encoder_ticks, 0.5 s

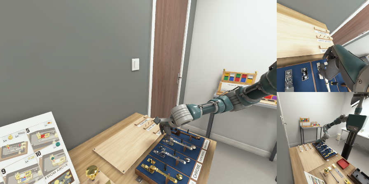R joints 20 52 -50 117 9 -95 98, 450 -266 46, 2 -5 -100, 66 -75 5, 6, tips 17 32 106, 18 62 108, 6 44 74, -10 40 66, -21 39 59. Torso joints 836. Base. Camera 302 313 484, 45 -84 -30, -88 -48 1
2280,2638,1482,3374,2145,972,3163,6,17,32,106,18,62,108,6,44,74,-10,40,66,-21,39,59,836,0,0,2048

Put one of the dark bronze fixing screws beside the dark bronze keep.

2352,2706,1518,3306,2268,1154,2937,7,18,31,106,18,62,108,6,44,74,-10,41,65,-21,39,59,836,0,0,2048
